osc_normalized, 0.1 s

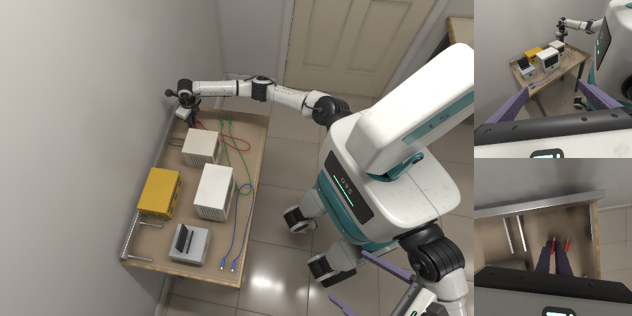R 455 -643 32, 6 -7 -100, -77 -64 0, 11. L 248 202 360, 31 -78 -55, -92 -40 4, 128. Camera 507 182 1142, -14 -45 -88, -93 38 -4

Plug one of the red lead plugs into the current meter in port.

[0.000, 0.000, 0.003, 0.000, 0.000, 0.000, 1.00, 0.000, 0.000, 0.000, 0.000, 0.000, 0.000, -1.00]
